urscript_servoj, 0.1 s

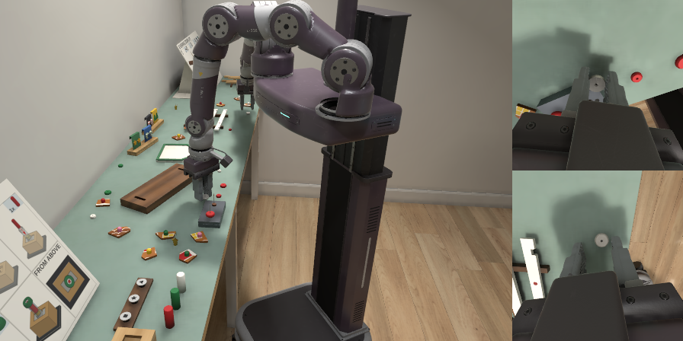R joints 106 75 22 39 0 32 0, -93 -735 40, -5 -20 -98, -96 28 0, 36. L joints -43 57 24 89 1 9 -25, 338 -69 36, 0 0 -100, -92 -39 0, 23. Torso joints 841. Base. Camera 655 983 678, -37 -81 -46, -91 42 1
servoj([1.8461, 1.3098, 0.3808, 0.6886, 0.0052, 0.5516, 0.0010]) # right
rq_move(156) # right
servoj([-0.7424, 1.0004, 0.4133, 1.5579, 0.0133, 0.1618, -0.4432]) # left
rq_move(192) # left
set_torso([0.841])
set_base([0.000, 0.000, 0.0000])

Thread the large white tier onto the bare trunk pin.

servoj([-0.7408, 1.0079, 0.4109, 1.5495, 0.0131, 0.1655, -0.4443]) # left
rq_move(255) # left
